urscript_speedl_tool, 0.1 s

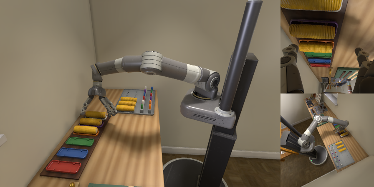R -280 548 847, -5 92 -38, 99 1 -12, 152, tips 0 -91 176, 30 124 157, 0 89 178, -30 122 160. Base. Camera 660, 0 43 90, 100 -1 0

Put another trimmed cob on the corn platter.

speedl(in_tool([0.237, 0.120, -0.130, -0.01, 0.26, -0.03]), a=5)
rq_move(0)
set_thumb([0.000, 0.000, 0.000])
set_index([0.000, 0.000, 0.000])
set_middle([0.000, 0.000, 0.000])
set_ring([0.000, 0.000, 0.000])
set_base([0.000, 0.000, 0.00])
